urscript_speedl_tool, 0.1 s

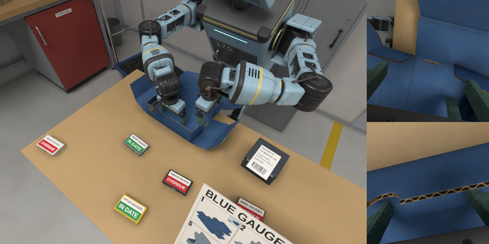R -25 696 579, 8 99 10, -78 0 62, 103. L 121 612 535, 13 98 17, -61 21 -76, 110. Base. Camera 712, 2 79 62, 100 -3 0

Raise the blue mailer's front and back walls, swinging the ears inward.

speedl(in_tool([0.000, 0.000, 0.000, 0.00, 0.00, 0.00]), a=5) # right
rq_move(13) # right
speedl(in_tool([-0.002, -0.022, -0.091, -0.40, 0.00, 0.00]), a=5) # left
rq_move(0) # left
set_base([0.000, 0.000, 0.00])
